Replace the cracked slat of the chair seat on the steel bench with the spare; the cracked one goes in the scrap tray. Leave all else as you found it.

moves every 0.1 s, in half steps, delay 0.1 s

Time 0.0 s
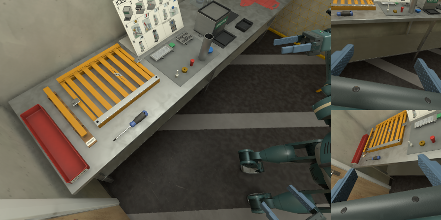C562 R606598370409538516532543584110e697618409 L593641252459532585591510540110e645687178

hold
R500494500 L500496500
R500482500e500482500 L500482500e500482500
R500466500e499466502 L500466500e500464500
R500454500e501454498 L500454500e497454500
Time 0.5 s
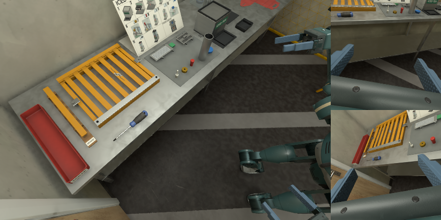C562 R606595370409538516532543584110e698616409 L593638252459532586591509540110e644685178

R500452500e504450495 L500450500e494454501
R500454500e502454497 L500452500e496454499
R500460500e500460500 L500460500e500460500
R500462500e499462502 L500464500e503462500
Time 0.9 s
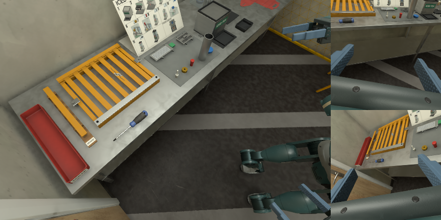C562 R606584370409538516532543584110e698606409 L593627252459532586591510540110e643675178

R500468500e495468504 L500470500e507466500
R500482500e494484505 L500484500e510480500
hold
L500500500
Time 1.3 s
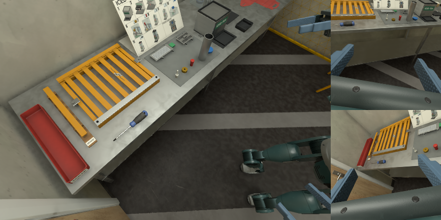C562 R606579370409538515532543584110e697599409 L593622252459532585591510540110e645668178

R500500500
hold
R500500500500500500460 L500498500500500500460
R491510496492496497460 L499500502500498500460
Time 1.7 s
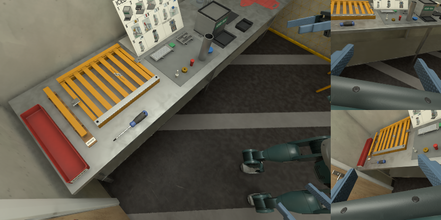C562 R606579370409538516532543584110e697600409 L593622252459532586591510540109e645668178

R480524487478492493460 L497502500498498499460
R463542476463486489460 L494504501498496496500
R450556470452478484465 L491504498498494496500
R450562467443478482500 L491504498497492498500
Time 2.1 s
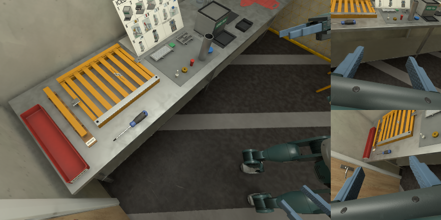C562 R600586366411545499529557577077e694602410 L592623252458533584590508542073e644667178

R455558466439482481500 L492504501497492498500
R463552466438486483500 L494504501497492498500
R469546469439488484500 L493504500498494496500
R475542471438490483500 L493504500498494496500
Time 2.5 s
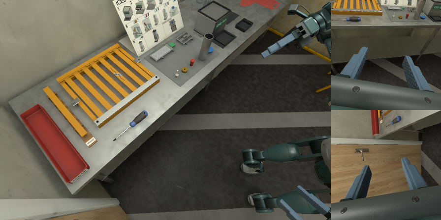C562 R590598359420549465530583548056e688611413 L591624252453536581588508547064e644666177

R476536472438492483500 L494504501497492498500
R478530473439494481500 L494504501497492498500
R479524474439494481500 L494504501498494496500
R483518477438496483500 L494504501498494496500
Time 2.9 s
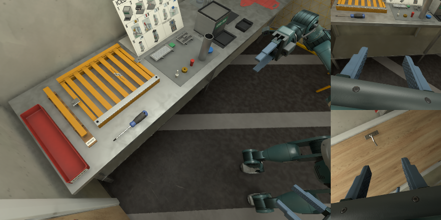C562 R585606353429537440541591507056e683623413 L589625252450539578585506552064e643665177

R484514478439498481500 L496504502497494498500
R485508476439498481500 L496504502495494496500
R487500477439498481500 L496504502496492495500
R487496477440498479500 L496504502498492496500
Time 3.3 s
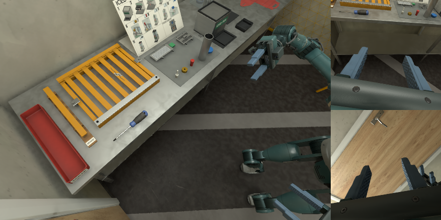C562 R582609348434515426554578467056e680635412 L588626253448543574583505556064e642664177

R487490477439498478500 L499504502498494496500
R488486476439498478500 L499504502498494496500
R487482477440496477500 L499506502498494496500
R487478477441496475500 L499506502498494496500
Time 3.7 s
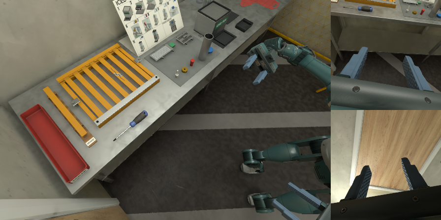C562 R579606343436490424565545439056e677645409 L588626253445545571580503560064e641663178

R487476475441494475500 L498506503498494496500
R488474473442494474500 L499504504497494498500
R486474472443494469500 L500506503495494496500
R487474470445492466500 L502506501496494495500
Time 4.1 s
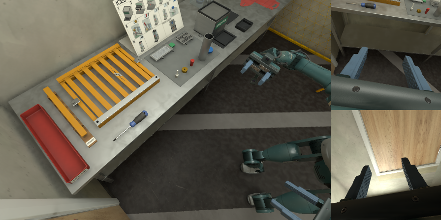C562 R576601337435470430573500432056e673650407 L587628254444548567577502563064e640662178

R486476469447492464500 L500506503498494496500
R485480466451494462500 L500508503498494496500
R485486466456494462500 L502508501498494496500
R485492466460494460500 L502508501498494496500
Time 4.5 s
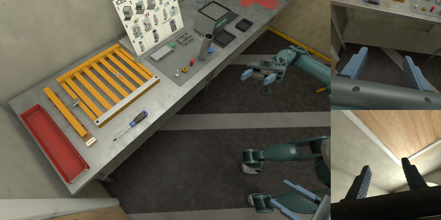C562 R573596330429463440570455445056e667643407 L587629254442551563574501567064e638661179

R487500467464496458500 L500508503498494496500
R489508469468498456500 L500510503498494496500
R490514467474498455500 L502510501498494496500
R491522468479502451500 L502510501497492498500
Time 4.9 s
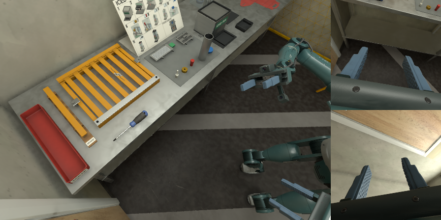C562 R570596323420473447551422463056e661633407 L588631255441554560571500570064e638661179

R496532472482504448500 L502512501497492498500
R501542476485506443500 L503512500498492496500
R506552482491510440500e471466488 L503512500498492496500
R514560488497514438500e473466487 L503512500497494498500e499500502
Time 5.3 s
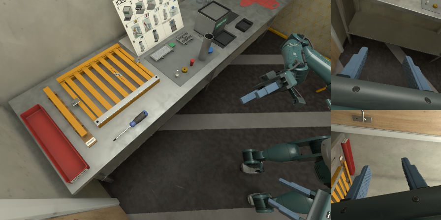C562 R569604317412501452513404473056e655626405 L588634255439557555567499575064e637661180

R522562497500518437500e472470484 L503514500498494499500e502504504
R534562508507520438500e473468482 L503514500498492499500
R543562516512522438500 L503514500498492499500
R541550519512520448500 L502512501498494499500
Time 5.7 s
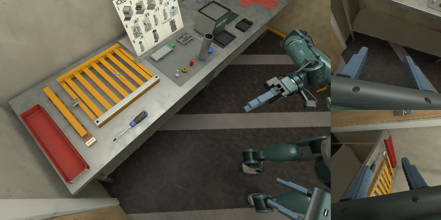C562 R575617317417543466465410473056e649619402 L589637255437558551562500578064e638661180

R532536517511514463500 L502510501
R522520511507508478500 L500506500500498500500
hold
hold
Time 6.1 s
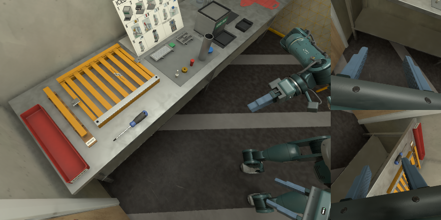C562 R581624320427564476442423472056e646615400 L589639255436559549560500580064e638662180

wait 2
Le499492492
Le503468467
Le507444448
Le511434446
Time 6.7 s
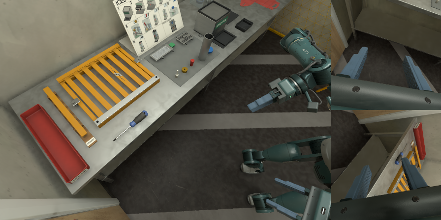C562 R581624320427564476442423472056e645615399 L589639255436559549560500580064e638659177

Le513434450
Le514434455
L501500498e514434463
Le513436470
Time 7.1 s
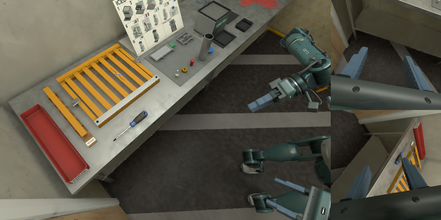C562 R581624320427564476442423472056e645615399 L589639255435559549560500580064e641645166

Le513440473
L500500500e513438480
Le515438481
Le513442487
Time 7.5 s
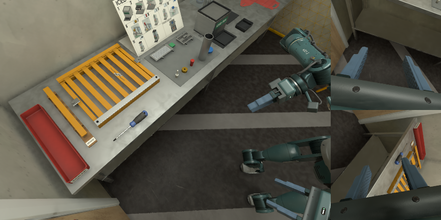C562 R581624320427564476442423472056e645615399 L589639255435559549560500580064e644631160

Re500502500 L501502498e513448490
Le513450493
Le512446497
L500500500e510460497
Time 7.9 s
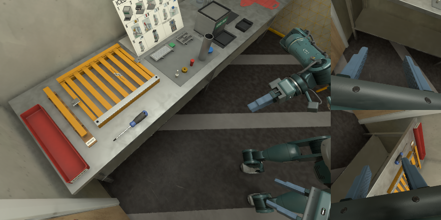C562 R581624320427564476442423472056e645615399 L589639255435558549561500580064e647619158

Le506480499
hold
hold
hold
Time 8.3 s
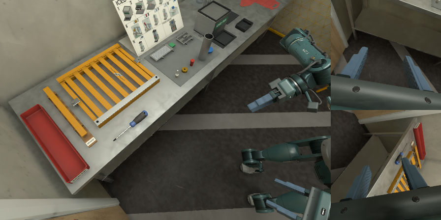C562 R581624320427564476442423472056e645615399 L589639255436558549561500579064e648614157

hold
B502499500
B508498499
B516497498
B523495497
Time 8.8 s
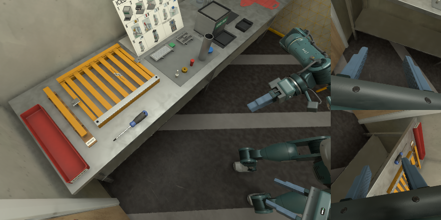C562 R580624321427564476442423472056e644615400 L588638256436558549561500579064e647614158

B530493496
B536491495
B542490495
B548489495
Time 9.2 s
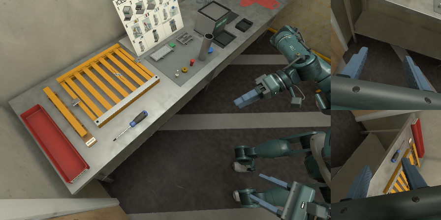C562 R568624325426564477442423473056e633615403 L575639260436558550562500579064e633614161

B553487494
B557486493
B561485492
B564485492
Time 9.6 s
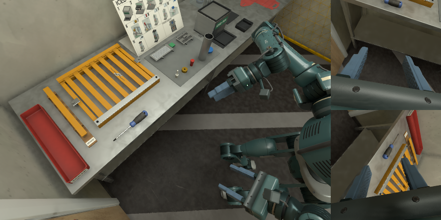C562 R546624333426564479441423474056e612615410 L552639267437559551563500577064e608614168

B566484492
B568484491
B569483491
B569483491
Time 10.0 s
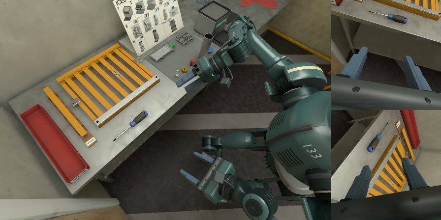C562 R518624343426564480441423475056e586615419 L522639278439559553565500576064e575614177

B567484492
B565484492
B564485492
B561486492
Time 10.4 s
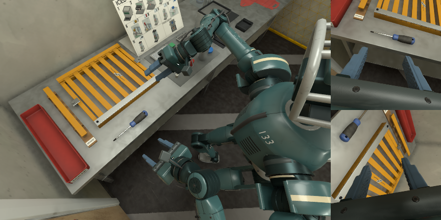C562 R490624355425564482440423477056e560615429 L492639290440559555567500574064e543614187

B557486493
B552487494
R502500501 B547489494
B542490495
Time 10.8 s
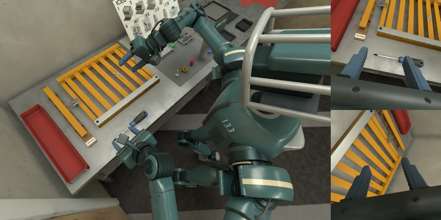C562 R466624366425564484439423478056e538615438 L467639300441559556569500573064e515614197

B536491496
B529493496
B522495497
B515497498
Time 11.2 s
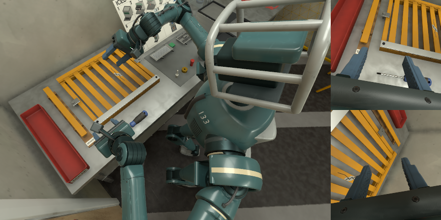C562 R450624373425564485439423479056e524615444 L450639307442559557570500572064e498614203

B508498499
hold
hold
hold
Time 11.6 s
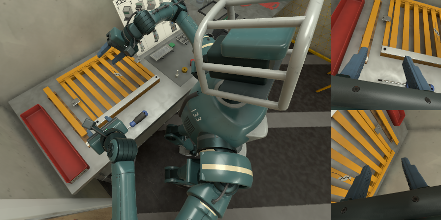C562 R447624375425564485439423479056e520615445 L446639309442559557570500571064e493614205

hold
hold
L508506509494514501500
L518514519486530499500
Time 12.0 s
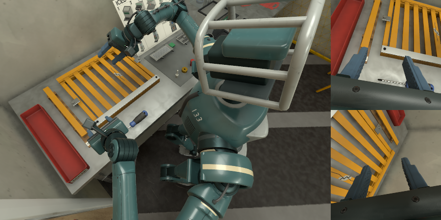C562 R447624375425564485439423479056e520615445 L447639309443559557571500570064e493614205

L530524530478546499500
L539530538473558499500
L544534538467566500500
L545534540467570500500
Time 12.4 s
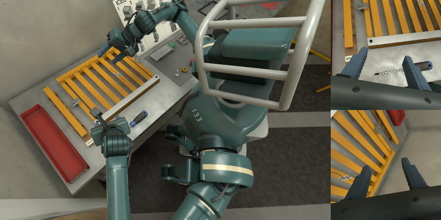C562 R447624375425564485439423479056e520615445 L454644316466570563592510539064e490613208

L545534537467570500500
L545532534467570500500e453486568
L545532534466570499500
L543532533467570500500
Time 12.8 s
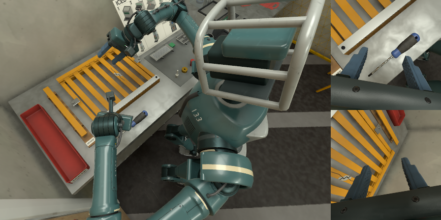C562 R447624375425564486439423479056e520615445 L463652324498585552598513484064e480611220

L538532529470568500500
L533528525470562500500
L527522521477548500500
L517514513484532501500
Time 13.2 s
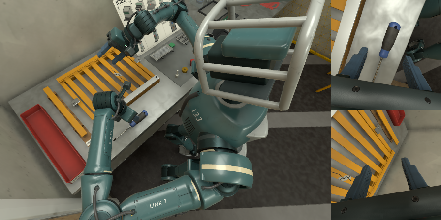C562 R447624375425564486439423479056e520615445 L472658331518595527578503438064e471610239

L509506504
L502502501497504500500
hold
hold
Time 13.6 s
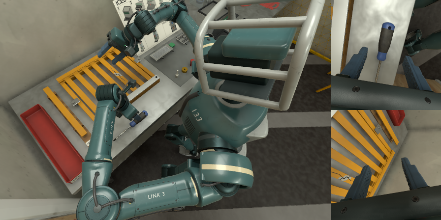C562 R447624375424564485439423479056e520615445 L473660332520596520571500430064e469610246

L497516498496500505490
L494534495490500513500
L492550494485500516500
L490556493483500519500
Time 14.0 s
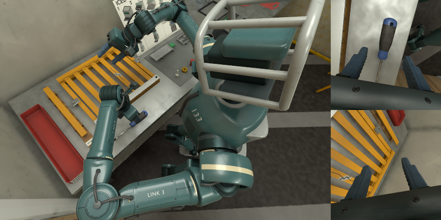C562 R447624375425564485439423479056e520615445 L473665332515598515571500430064e469610248

L492554494485500516500e496498525
L495548496490500510500e497502520
L498544499
L500540500499500502500
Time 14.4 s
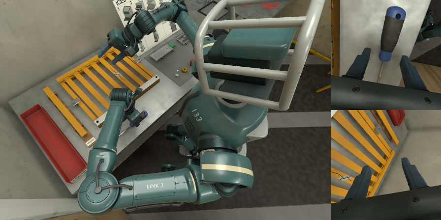C562 R447624375425564485439423479056e520615445 L471677331505600505571500430054e468610253

L502536501
L504532501
L502518501
hold
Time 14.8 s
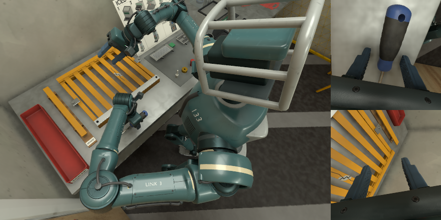C562 R447624375425564485439423479056e520615445 L472684331505600505571500430054e467614254

hold
L500500500500500500460
L500500500500500500460
L500500500500500500460
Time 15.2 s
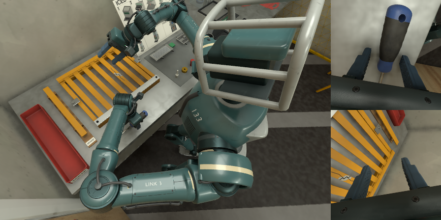C562 R447624375425564485439423479056e520615445 L471684331505600505571500430048e467614254

L500500500500500500460
L500500500500500500465
hold
hold
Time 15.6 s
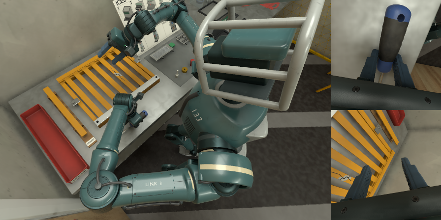C562 R447624375425564485439423479056e520615445 L472684331505600505571500430028e467614254

hold
R500498493498498496500 L498474499
R499494484498494493500 L497444498502500501500
R498490476496490489500 L494424498504498501500
R497488470493490487500 L488418499510492503500
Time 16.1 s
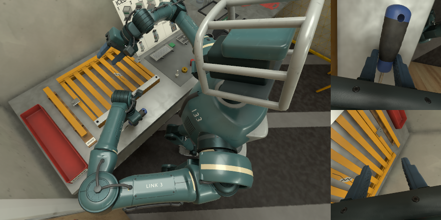C562 R447623373427566482437425478056e519615444 L471676330504600506571501430028e467611253

R495484464491488483500 L472424504526482505500
R496482456490484480500 L460434507542472507500
R496480449490482477500 L453440509554466508500e524504413
R497478448490480477500 L449442511558464509500
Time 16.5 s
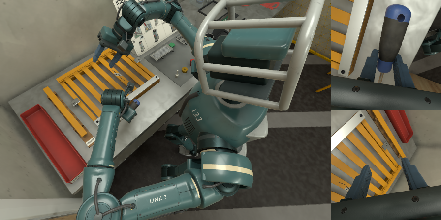C562 R446620364440574470429433476056e512613440 L464660331497595530581520445027e470607242

R497476448490480477500 L446440512560464511500
R498478450488482476500 L446442509560462511500
R498478453490482477500 L444438505560462511500
R499480459490484480500 L444436505558462509500
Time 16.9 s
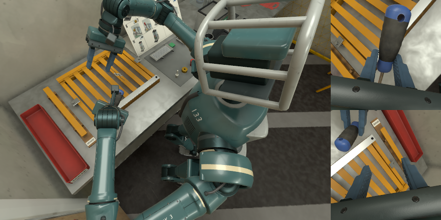C562 R445615353460581456422445470056e503610432 L452647333476572565589543485027e477612225

R500482464492488484500 L446440504556464510500
R499488472493490487500 L450442502553466510500
R499490479494492491500 L460454500542474507500
R498494486498494493500 L473468499529482505500
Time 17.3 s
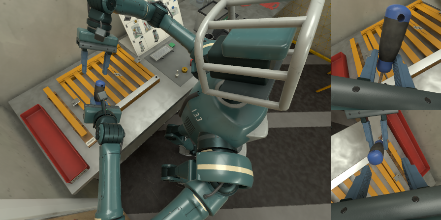C562 R445611345474582448419453466056e497608425 L441634333453540579584547526027e481620217

L486484499515490504500
R500498497
hold
hold
